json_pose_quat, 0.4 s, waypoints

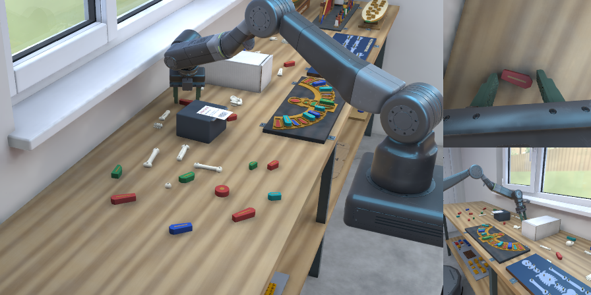R 774 -333 21, 14 -31 -94, -91 -41 0, 59. Base. Camera 35 1392 833, 30 -83 -47, -94 -35 3
{"arm": {"position": [0.774, -0.333, 0.021], "rotation": [0.093, 0.828, -0.534, 0.145], "gripper": 0.059}, "base": [0.000, 0.000, 0.000]}

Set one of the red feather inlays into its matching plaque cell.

{"arm": {"position": [0.774, -0.333, 0.030], "gripper": 0.039}, "base": [0.000, 0.000, -0.001]}
